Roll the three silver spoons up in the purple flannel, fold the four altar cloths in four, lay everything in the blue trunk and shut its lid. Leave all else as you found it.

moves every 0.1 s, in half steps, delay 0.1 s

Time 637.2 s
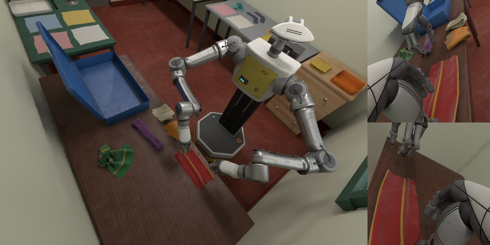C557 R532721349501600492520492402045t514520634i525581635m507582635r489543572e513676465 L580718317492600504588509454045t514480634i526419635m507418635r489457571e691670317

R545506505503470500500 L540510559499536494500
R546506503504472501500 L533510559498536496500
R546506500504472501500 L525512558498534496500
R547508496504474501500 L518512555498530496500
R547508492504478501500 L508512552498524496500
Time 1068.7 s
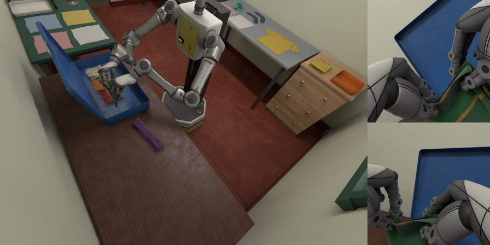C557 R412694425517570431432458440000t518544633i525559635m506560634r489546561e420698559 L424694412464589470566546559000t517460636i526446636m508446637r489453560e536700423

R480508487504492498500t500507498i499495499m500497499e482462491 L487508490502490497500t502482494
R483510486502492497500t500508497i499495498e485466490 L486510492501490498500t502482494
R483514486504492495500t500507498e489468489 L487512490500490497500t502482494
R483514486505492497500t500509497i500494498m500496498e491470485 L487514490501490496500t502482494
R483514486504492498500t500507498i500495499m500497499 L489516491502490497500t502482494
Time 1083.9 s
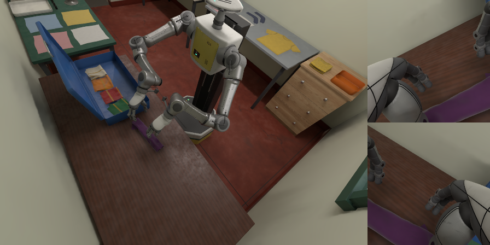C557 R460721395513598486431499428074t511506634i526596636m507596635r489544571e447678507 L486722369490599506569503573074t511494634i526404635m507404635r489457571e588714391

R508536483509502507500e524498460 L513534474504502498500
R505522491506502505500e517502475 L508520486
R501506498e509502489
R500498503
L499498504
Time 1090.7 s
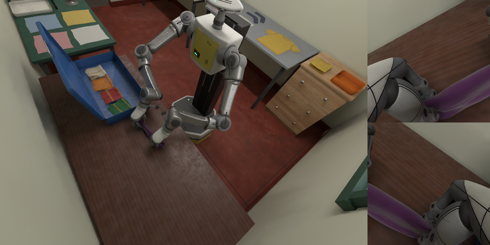C557 R459744391509599491431500428009t515531635i526553635m508559636r489546560e454687502 L486743364492599509570499572005t516466635i527446636m507443637r489454560e591720395

R499492502500502500500t502518495 L500498503499500502500t502482495
R500492503t502518495i498493497 L500496503t502482495
R500490503t502518495 L500496503t502482495
R500488503499502502500t502518495 L500492503t502482495
R500488503t502517496 L500490503t502483495
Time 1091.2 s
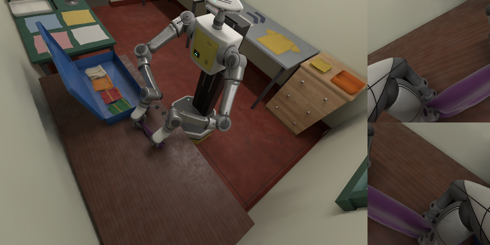C557 R459742391509599491430500429008t515532635i526553635m508560637r489546560e453685502 L486743363491599508570500572004t516465635i527447635m507444636r489454560e591719395

R500490503t502517496 L500490503t502483495
R499488502t502517496 L500490503t502483495
R499488502t502517496 L500488503t502483495
R500486503t502517495 L500488503t502483495
R500486503t502517495 L502486504t502483495
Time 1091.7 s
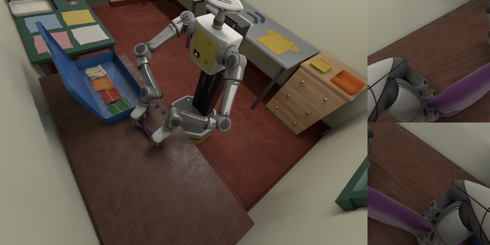C557 R459740391508599491430500429007t515532635i526553635m508559637r489546560e453684501 L486741363491599508570500572004t516465635i527447636m507444636r489454560e591719394

R500486503t502517496 L502486504t502483495
R500486503t502516496 L500486503t502483495
R500484503t502516496 L500486503t502483495
R500484503t502516496 L500484503t502483495
R500484503t502516496 L500482503t502483495
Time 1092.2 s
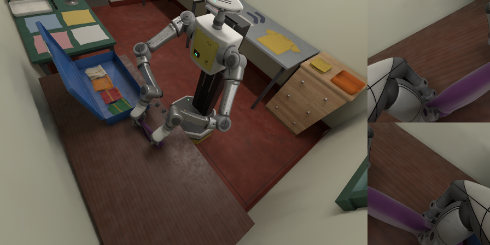C557 R459737391508599491430499429007t516533635i527554635m508559637r489546560e452683501 L486738364491599508570500572003t516465635i527446636m507444636r489454560e591718393

R500486503t502516496 L500484503t502483495
Rt502516496 Lt502483495
Rt502516496 Lt502483495
Rt502516496 Lt502483495
Rt502516496 Lt502483495
Rt502516496 Lt502483495
Rt502516496 Lt502483495
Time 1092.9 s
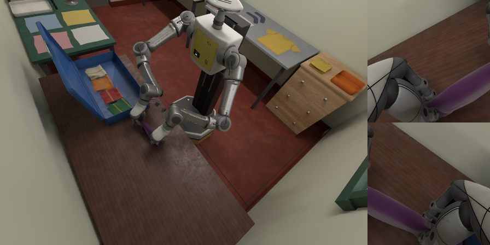C557 R459735391508599491430500429007t516533635i527554635m508559637r489546560e452682501 L486736364491599508570500572003t516465635i527446636m507444636r489454560e590717393

Rt502516496 Lt502483495
Rt502516496 Lt502483495
Rt502516496 Lt502483495
Rt502516496 Lt502483495
R500494503t502516496 L502494501t502483495
R500490503t502516496 L502490501t502483495
R500486503t502516496 L500486503t502483495
R500484503t502516496 L500484503t502483495
R500482503t502516496 L500482503t502483495e497488490
R500482503500500500500t502516496 L500482503t502483495
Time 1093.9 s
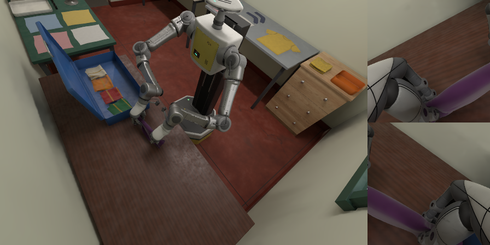C557 R459733391508599491430500429007t516533635i527554635m508559637r489546560e451681501 L486733363491599508570500572003t516465635i527446636m507444636r489454560e590716392

R500482503t502516496 L502482504t502483495
R500482503t502516496 L503482502t502483495
R500480503t502516496 L502480501t502483495
R499480504t502516495 L500478503t502483495
R499480504t502516495 L500478503t502483495
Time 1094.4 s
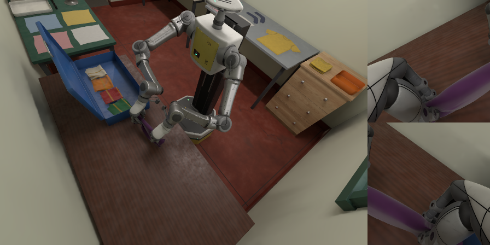C557 R459729391508599491430500429007t516533635i527554635m508559637r489546560e451679501 L486729363491599508570500572003t516465635i527446636m507444636r489454560e589714390

R500480503t502516496 L500480503t502483495
R500478503t502516496 L500480503t502483495
R500478503t502516496 L502478504t502483495
R499478504t502516496e497482495 L502478504t502483495
R499476504t502516496 L502476504t502483495
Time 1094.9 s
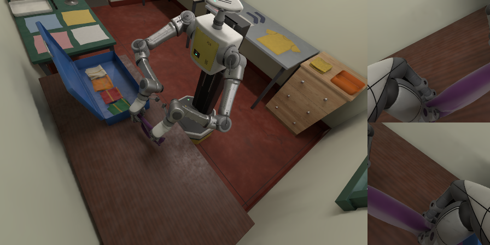C557 R459724391508599491430500429007t516533635i527554635m508559637r489546560e450676501 L486724364491599508570500572003t516465635i527446636m507444636r489454560e588712389

R501476506t502516496 L499476504t502483495
R502476504t502516496 L499476504t502483495
R501474506t502516496 L501474506500502500500t502483495
R501472506t502516496 L501474506t502483495
R501472506500502500500t502516496 L501472506t502483495
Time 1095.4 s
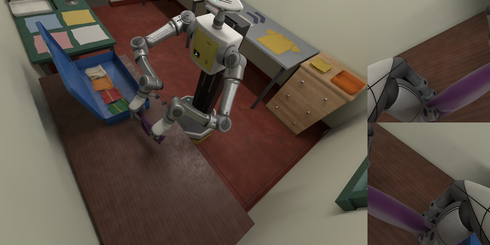C557 R459718392508599491430500429007t516533635i527554635m508559637r489546560e448673501 L486718364491599508570500571003t516465635i527446636m507444636r489454560e587710387

R501472506t502516496 L501472506t502483495
R499474507t502516496 L501472506t502483495
R499472507500502500500t502516496 L501472506t502483495
R499470507t502516496 L499470507500502500500t502483495
R501468506t502516496 L499470507t502483495
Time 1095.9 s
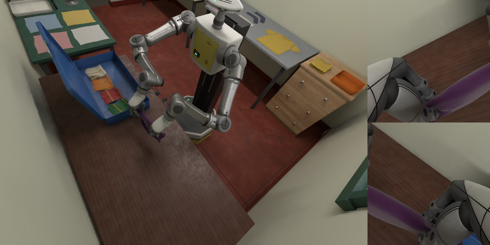C557 R459712392508599491429500429007t516533635i526554635m508559637r489546560e447669501 L486712365491599508571500571003t516465635i527446636m507444636r489454560e585707386

R499468507500502500500t502516496 L501468506t502483495
R501468508t502516496 L501468506t502483495
R501476506t502516495 L501474506t502483495
R499486504t502516496 L499486504500502500500t502483495
Rt502516496 Lt502483495
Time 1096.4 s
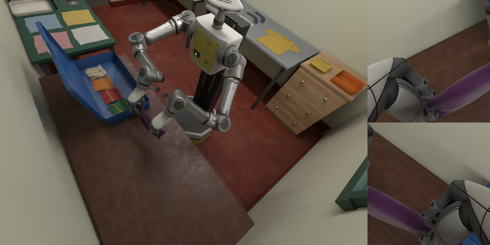C557 R459705393508599491429500430007t516533635i526554635m508559637r489546560e447666501 L486705366491599508571500570003t516465635i527446636m507444636r489454560e583704384

Rt502516496 L500498503t502483495
Rt502516496 Lt502483495
Rt502516496 Lt502483495
Rt502516496 Lt502483495
R499498504t502516496 L501498506t502483495
Rt502516496 Lt502483495
Rt502516496 Lt502483495
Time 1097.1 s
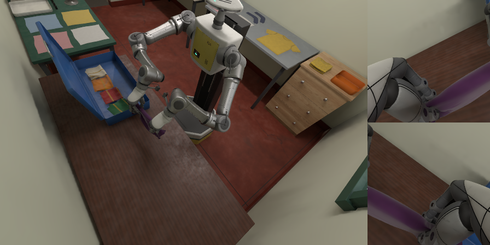C557 R459705394508599491429500430007t516533635i526554635m508559637r489546560e446666502 L486705366491599509572500570003t516465635i527446636m507444636r489454560e583704384

Rt502516496 L500496503t502483495
R500496503500502500500t502516496 Lt502483495
Rt502516496 Lt502483495
Rt502516496 Lt502483495
Rt502517496 Lt502483495
Rt502517496 Lt502483495
R497496510t502517495e495496506 L497496510t502483495
R489496524t502517495m498490496e486492517 L487496523t502483495
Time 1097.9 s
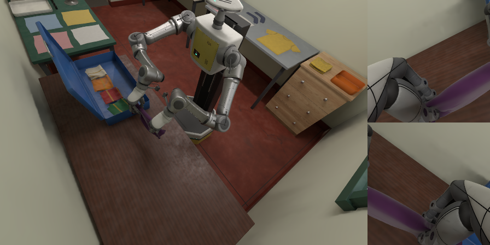C557 R459705394508599491428500430007t516533636i527554635m508559637r489546560e446666502 L486705366491599509572500570003t516465635i527446636m507444636r489454560e582704384

R480494535500502500500t502517495e482498529 L478494534t502483495
R476494540t502516495 L475494539500502500500t502483495
R476494540t502516495 L475494539t502483495
R477496538500502500500t502516495 L476496537t502483495
R477496538501504498500t502516495 L476496537t502483495
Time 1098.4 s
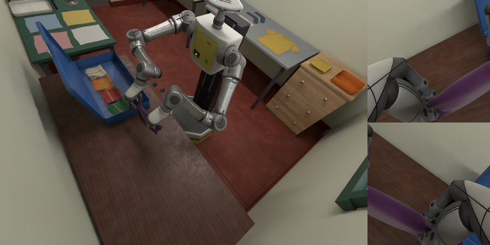C557 R453704402508599491428500431007t516533635i527554635m507559637r489546560e441666511 L480704374491599509572500569003t516465635i527446636m507444637r489454560e575705386

R477496538t502516495 L476496537501502498500t502483495
R477496538t502516496 L476494537t502483495
R477496538500502500500t502516496 L476496537500502500500t502483495
R476496540t502516496e484496536 L476496537500502500500t502483495
R477496538500502500500t502517495e486496534 L476496537t502483495
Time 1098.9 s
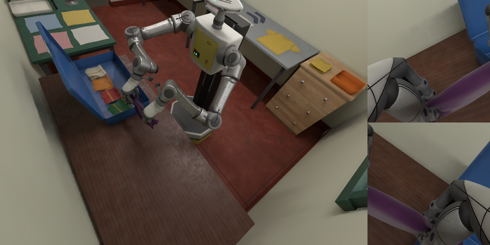C557 R447704411509599491427500432007t516533635i526554635m507559637r489546560e437666520 L473704383492599509573499568003t516465635i527446636m507444637r489454560e568705389

R477496538501502498500t502517495e488498531 L477498538t502483495
R477498538t502517495e488500534 L477498538500502500500t502483495
R480498538501502498500t502517495e490498533 L477496535t502483495
R479496537500504500500t502516496e490500535 L477496535500502500500t502483495
R477494538t502516496e491500534 L477496535501502498500t502483495
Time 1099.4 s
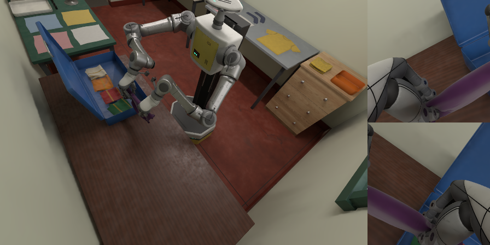C557 R441704421509599492426502433007t516533635i527554635m507559637r489546560e433666530 L467704392492599510574499567003t516465635i527446636m507444637r489454560e560705393

R477498538t502516496e491498534 L476498537t502483495
R479498537501502498500t502517495 L476498537t502483495
R477498538t502517495 L477498535500502500500t502483495
R477496538t502517495 L476498537t502483495
R478498541500502500500t502516495 L476498537500502500500t502483495
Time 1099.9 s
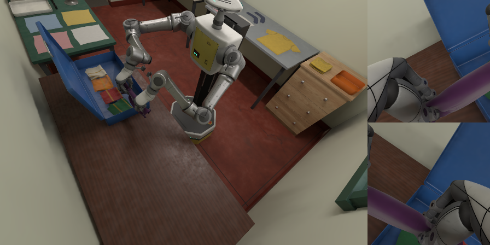C557 R435704431510599492425502434007t516533635i527554635m507559637r489546560e431665540 L460704401494599510575498566003t516465635i527446636m507444637r489454560e553704397

R477498543501504498500t502516495 L476498540t502483495
R475498541t502516496 L475498541501502498500t502483495e470490515
R475498541t502516496 L472498542t502483495
R475500541501504498500t502516496 L473500540501502498500t502483495
R477500543t502517495 L475500541t502483495
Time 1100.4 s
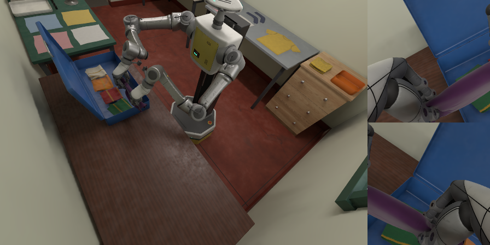C557 R428704441510599492424503435007t516533635i527554635m507559637r489546560e430664552 L453704412495599511576497565003t516465635i527446636m507443637r489454560e545703401

R475498544t502517495 L473500540502502501500t502483495
R479498537t502517495 L478500534502502501500t502483495
R491498518500502500500t502516496 L491498518500502500500t502483495
Rt502516496 Lt502483495
Rt502516496 L504498498t502483495
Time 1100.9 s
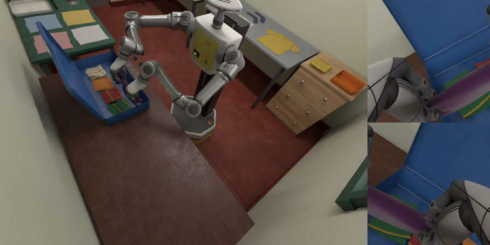C557 R423705450511599492423504436007t516533635i527554635m507559637r489546560e430664559 L447704420495599511577496564003t516465635i527446636m507443637r489454560e540702405

Rt502517495 Lt502483495
Rt502517495 Lt502483495
Rt502517495 Lt502483495
R503496500t502516495 L504498498t502483495
R504496498t502516495 Lt502483495
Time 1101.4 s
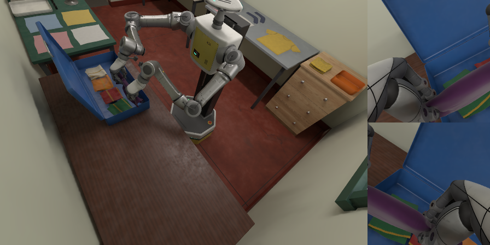C557 R423705450511599493423504437007t516533635i527554635m507559637r489546560e430664559 L448704420495599512577496564003t516465635i527446636m507443637r489454560e540702405

Rt502516496 Lt502483495
Rt502516496 Lt502483495
Rt502516496 Lt502483495
R502498501t502517495 L503498502t502483495
R493498515t502517495 L493498515t502483495
R484500530501502498500t502516495e500488526 L482500529t502483495
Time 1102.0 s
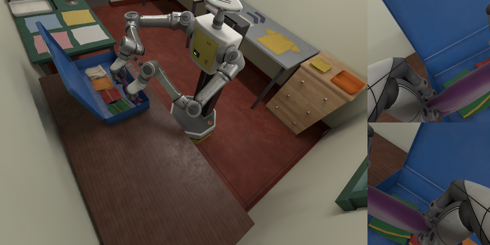C557 R423705449511599493423504436007t516533635i527554635m507559637r489546560e430664560 L448705419495599512577496564003t516465635i527446636m507443637r489454560e540702406

R477500538t502516496 L476500537501502498500t502483495
R477500538501502498500t502516496 L477500538t502483495
R479500537t502516496 L480502535501502498500t502483495e477482507
R481500534503502500500t502517495 L481502531t502483495e481472495
R485500529t502517495 L483500528503502500500t502483495e482474496
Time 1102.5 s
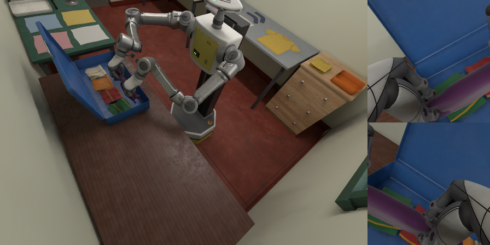C557 R417705459512599494422505437007t516533635i527554635m507559637r489546560e431661569 L441705429497599512578495563003t516465635i527446636m507443637r489454560e534698409

R485500526501502498500t502516495 L485500526t502483495e484478500
R487502523501502498500t502516495 L487502523501500498500t502483495e486478499
R488502521t502516496 L490502520501500498500t502483495e486478499
R491506518501502498500t502516496 L492506517t502483495e489490504
R493510515t502516496 L493512515503500500500t502483495e491498508
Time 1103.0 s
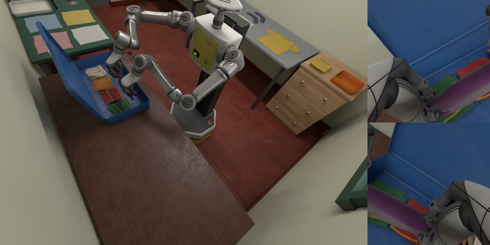C557 R413707466513599495422507438007t516533635i527554635m507559637r489546560e432660574 L437707435498599514578493562003t516465635i527446636m507443637r489454560e530693409

R493518515501502498500t502516495 L493518515t502483495e493494502
R493524515501500498500t502516495 L493524515501500498500t502483495e497486495
R493530512502500497500t502516495 L493530512501500498500t502483495e497492498
R493532512t502516496 L494534511502500497500t502483495
R496536512t502516496 L497536510t502483495
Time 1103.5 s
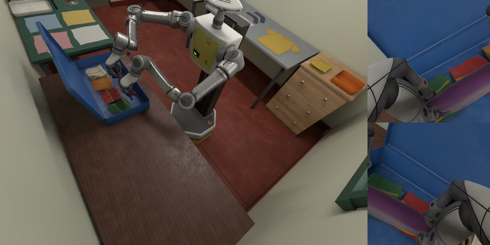C557 R411713469516599496422510438007t516533635i527554635m507559637r489546560e432663577 L434713439500599515578491562003t516465635i527446636m507443637r489454560e529692409

R498534509503500500500t502516496 L498536509504500498500t502483495
R501532506t502516496 L499534507t502483495
R500530503502502497500t502516495 L500532503501500498500t502483495e503500500
R500528503t502516495 L503528502501500498500t502483495e502490491
R502524501t502516495 L504524501501500498500t502483495e503492490
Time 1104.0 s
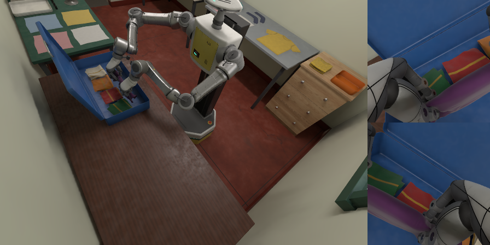C557 R410723471518598498422513439007t516533635i527554635m507559637r489546560e433666577 L433723441502599517577488562003t516465635i527446636m507443637r489454560e530694410

R504524501501500498500t502516496 L504522501501500498500t502483495e501498496
R504522501t502516496 L504520501501500498500t502483495e502504501
R504520501501500498500t502516496 L504520498501500498500t502483495
R504518501t502516496 L504522501501500498500t502483495
R504518501501502498500t502516496 L504520501503500500500t502483495
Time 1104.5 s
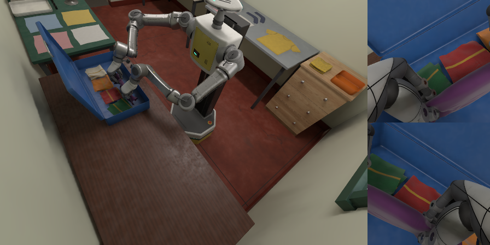C557 R410729472519598499422515439007t516533635i527554635m507559637r489546560e434670577 L433729441504598518577486562003t516465635i527446636m507443637r489454560e531695410

R504518501t502516495 L504518501503500500500t502483495
R503510500t502516495 L504512501501500498500t502483495
R503502500t502516495 Lt502483495
Rt502516496 Lt502483495
Rt502516496 L503496500t502483495
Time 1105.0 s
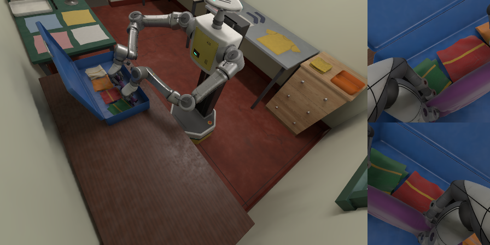C557 R410733472520598500422515439007t516533635i527554635m507559637r489546560e434672576 L434733441505598519577484562003t516464635i527446636m507443637r489454560e532697410

Rt502516496 Lt502483495
Rt502516496 Lt502483495
Rt502516495 Lt502483495
R501496498t502516495 L504498498t502483495
Rt502516495 Lt502483495
Rt502516496 Lt502484495
Rt502516496 Lt502484495
R503496500t502516496 Lt502484495
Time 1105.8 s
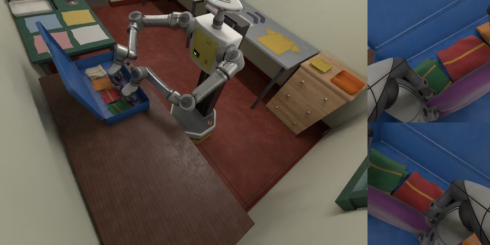C557 R410733472520598499422515439007t516533635i527554635m507559637r489546560e434671576 L434733441505598519577484562003t516464635i527446636m507443637r489454560e532697410

R506498502503502500500t502516496 L504498501500502500500t502487497i497506498m499507497
R512502507504504498500t502516495 L509502505501504498500t501490498i497505498m499505497r500500501
R517506511502504497500t502516495 L514506508502506497500t501490498r500501502
R517506514502504497500t502516495 L514506511502506497500m499506497r500501503
R516506512502504497500t502516496 L513506510502504497500
R514506508t502516496 L511506506t502488497
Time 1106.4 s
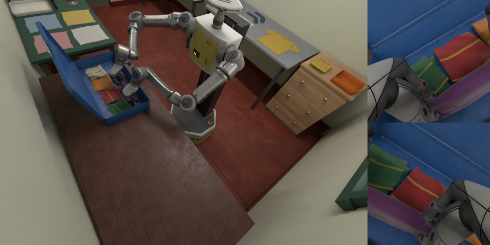C557 R413734474522598501421518441007t516533635i527554635m507559637r489546560e434672578 L436734443507598520579482558004t516466636i526447635m507444636r489455562e533698410

R511508506501502498500t502516496 L509508505501502498500
R508508503503502500500t502516496 L509508505501502498500i499505498
R508508503t502516495 L508508503t502487496
R508508503501500498500t502517495 L508508503501500498500t502487496m500506497
R508508503502500497500t502517495 L508508503t502486496
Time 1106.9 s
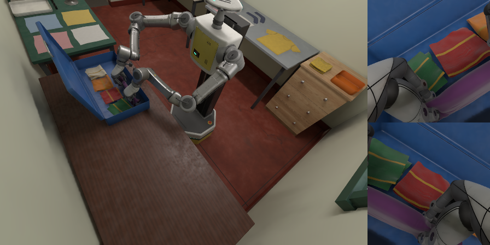C557 R415737475523597502421520443007t516533635i527554635m507559637r489546560e435673578 L437737444509597521580480557004t516466636i526448635m507444636r489455563e534700410

R506508502t502516496 L506510502503500500500r500500499
R504508501t502516496 L504510501503500500500t502485496
R503510502t502516496 L504510501501500498500t502485496
R503510502501502498500t502516495 L506510502t502485496i498505498m499506497r500499499
R503510500t502516495 L506510502501500498500t502485496
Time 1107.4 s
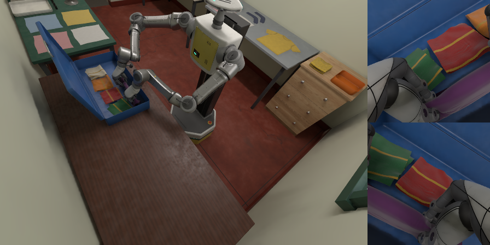C557 R416740476525597504421522443007t516533635i527554635m507559637r489546560e435675578 L438740445510597522579478557004t516466635i526448635m508444636r489455562e534701411

R503508500t502516495 L504508501t502484496
Rt502516496 Lt502484496r500500499
Rt502516496 Lt502484496
Rt502516496 L503498500t502484496m499507497
Rt502517496 Lt502483496
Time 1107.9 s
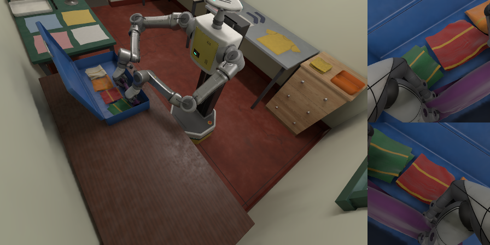C557 R416742476525597504421523443007t516533635i526553635m507559637r489546560e435676577 L439742445511597523579478557004t516466636i526448635m508444636r489454561e535702411

Rt502517495 Lt502483496
Rt502517495 Lt502483496i498506498
Rt502517495 Lt502482495
R503498500500500500500t502516496m500491495 Lt502483495
Rt502514497i498497499m500494496r500499503 Lt502486496i499502499m499504497r500501503
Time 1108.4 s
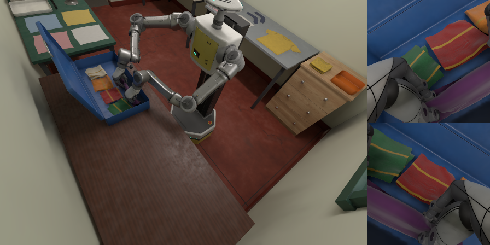C557 R416742476525597504421523443007t516533635i526553635m507559637r489546560e435676577 L438742445511597523579478557003t516466636i526448635m508444637r489454561e535702411

Rt501509499i499504500m500499498r500497507 Lt502489498i499496500m499500498r500503507
Rt501507499i500509501m499502498r500497508 Lt501495499i501489502m499495499r500501508
Ri499507499r500498507 Lt502492499i500494500m499498499r500501506
R501496498i499506499m499500498r500500505 L503500500t501495498i500490498m500496499r500500504
Ri500502500m500498498 Lt501495498i500493498m500500499r500501503
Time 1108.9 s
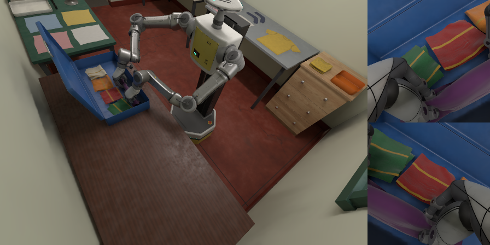C557 R416742476526597504421523443010t516536635i525562635m507564636r489543570e435676577 L439742445511597523579477557004t517461635i526442636m507439636r489456569e535702411

Rt501503499i500502500m500499498 Lt500499498i500491497m500497499
R502498501499500502500t500501499i500502500m500500498 Li500498500
Lt499503500i500499501m500496500
Rt500500499m500500499 Lt499506501i500499502m500496500
R503496500t500498499i500502500m500501499 Li500499501
